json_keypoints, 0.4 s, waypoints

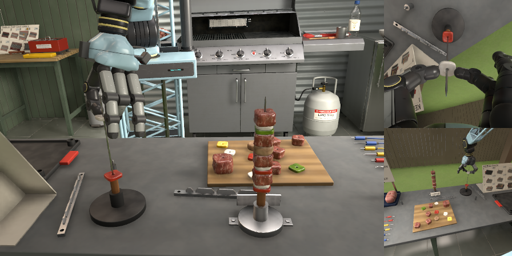R 828 2 1043, 17 -21 -96, 77 64 0, 26, tips 0 -27 158, 30 95 176, 0 22 160, -30 95 176. Base. Camera 1487 181 1278, -92 1 -38, 3 100 -5
{"arm": {"points": [807.2, 26.9, 1158.1, 810.5, -12.8, 1042.6, 845.6, 16.6, 1042.6], "thumb": [0.0, -27.4, 158.1], "index": [30.3, 95.3, 176.3], "middle": [0.0, 21.6, 160.0], "ring": [-30.3, 95.4, 175.9]}, "base": [0.0, 0.0, 0.000]}

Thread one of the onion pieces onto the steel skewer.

{"arm": {"points": [790.4, 47.4, 1093.4, 815.9, -8.5, 989.1, 840.0, 11.5, 989.0], "thumb": [0.0, -23.6, 156.4], "index": [30.3, 94.9, 176.5], "middle": [0.0, 15.6, 157.5], "ring": [-30.3, 95.2, 176.0]}, "base": [-0.1, 0.0, 0.000]}
